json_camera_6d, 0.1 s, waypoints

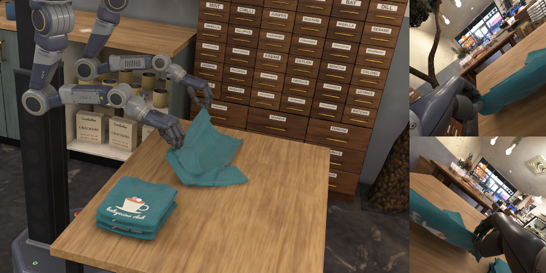R -96 27 1557, 31 89 32, 92 -19 -35, 1, tips 16 44 122, 22 60 125, 4 60 125, -13 55 122, -27 57 110. L -4 -120 1875, 31 89 33, -91 19 36, 0, tips 16 -45 122, 21 -59 126, 4 -56 124, -13 -53 122, -28 -54 110. Base. Camera 1642, 9 -89 -44
{"right": {"position": [-0.096, 0.027, 1.557], "rotation": [0.256, -0.406, 0.877, 0.917, -0.186, -0.354], "gripper": 0.001, "thumb": [0.016, 0.044, 0.122], "index": [0.022, 0.060, 0.125], "middle": [0.004, 0.060, 0.125], "ring": [-0.013, 0.055, 0.122], "little": [-0.027, 0.057, 0.110]}, "left": {"position": [-0.004, -0.120, 1.875], "rotation": [-0.258, 0.410, -0.875, -0.915, 0.188, 0.357], "gripper": 0.000, "thumb": [0.016, -0.045, 0.122], "index": [0.021, -0.059, 0.126], "middle": [0.004, -0.056, 0.124], "ring": [-0.013, -0.053, 0.122], "little": [-0.028, -0.054, 0.110]}, "base": [0.000, 0.000, 0.000]}

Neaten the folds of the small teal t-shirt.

{"right": {"position": [-0.112, 0.035, 1.565], "rotation": [0.256, -0.406, 0.877, 0.916, -0.186, -0.354], "gripper": 0.000, "thumb": [0.017, 0.058, 0.116], "index": [0.021, 0.049, 0.121], "middle": [0.004, 0.055, 0.122], "ring": [-0.013, 0.054, 0.121], "little": [-0.028, 0.058, 0.110]}, "left": {"position": [-0.021, -0.111, 1.884], "rotation": [-0.257, 0.411, -0.875, -0.915, 0.187, 0.357], "gripper": 0.000, "thumb": [0.018, -0.058, 0.116], "index": [0.020, -0.047, 0.121], "middle": [0.004, -0.053, 0.122], "ring": [-0.013, -0.053, 0.122], "little": [-0.028, -0.054, 0.110]}, "base": [0.000, 0.000, 0.000]}
